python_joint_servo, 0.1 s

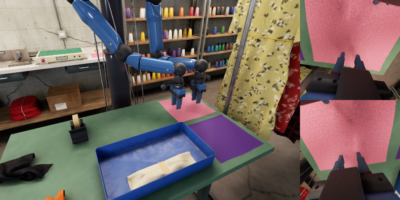R joints -53 32 51 0 -84 -37, 401 212 31, -1 0 -100, 100 0 -1, 41. L joints 24 -1 98 0 -97 -114, 401 360 31, 0 0 -100, -100 0 0, 33. Torso joints 751. Base. Camera 1117 -287 548, -79 36 -49, 42 91 -1
right.servo_j([-0.926, 0.563, 0.890, 0.002, -1.459, -0.645])
right.gripper.move(0.041)
left.servo_j([0.421, -0.010, 1.704, -0.003, -1.697, -1.992])
left.gripper.move(0.033)
torso.move(0.751)
base.move(0.000, 0.000, 0.000)

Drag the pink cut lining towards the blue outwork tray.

right.servo_j([-0.926, 0.564, 0.886, 0.002, -1.457, -0.645])
right.gripper.move(0.038)
